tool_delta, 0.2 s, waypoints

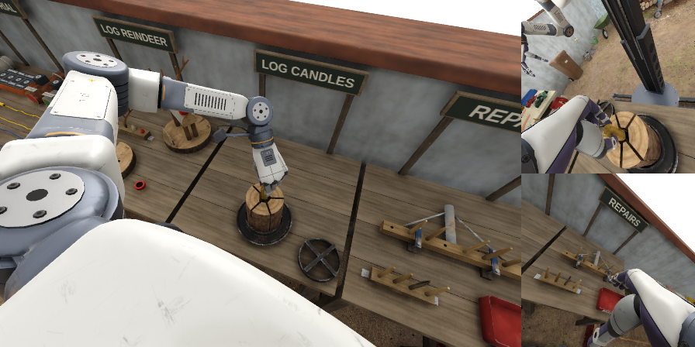R 464 471 -24, 0 100 0, 57 0 82, 96, tips 15 -12 123, 21 106 124, 4 106 125, -13 107 122, -28 104 102. L 13 584 358, 0 100 0, -38 0 92, 9, tips 15 -30 124, 15 -63 125, 7 -45 63, -10 -42 56, -22 -42 51. Base. Head 35 55. Camera 1601, 0 82 57, 100 0 0

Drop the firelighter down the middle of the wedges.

R500500500 L499499517500500500491t501490498i501511497m500500500r500501501l500500500 B500500500
